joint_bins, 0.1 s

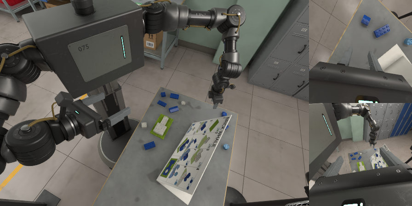R joints 60 46 -31 140 -55 25 -99, 337 -80 1329, -19 93 -31, 94 26 22, 110. L joints 86 66 -124 106 -54 -22 -3, 412 503 927, 11 14 -98, 77 -64 0, 46. Torso joints 893. Base. Camera 620 -146 1715, -45 36 -82, 60 80 3

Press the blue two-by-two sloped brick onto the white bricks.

128 128 128 128 128 128 128 255 123 124 128 107 136 139 110 107 128 128 128 128
